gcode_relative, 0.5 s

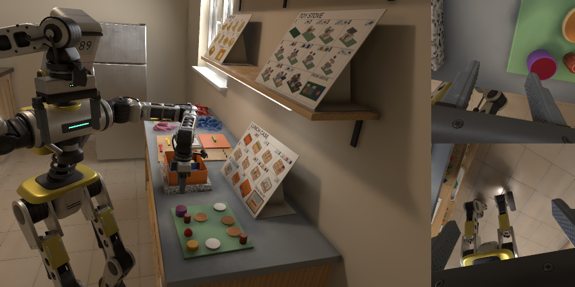R 422 -198 453, 0 0 -100, 0 -100 0, 110. L 379 240 97, -3 -3 -100, 75 -66 0, 55. Base. Camera 1041 -544 697, -51 78 -37, 82 57 7

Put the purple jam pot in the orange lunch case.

T2 G91 G1 X39.5 Y-41.1 Z-23.1 A1.5 B-1.2 C-18.1 S55.5
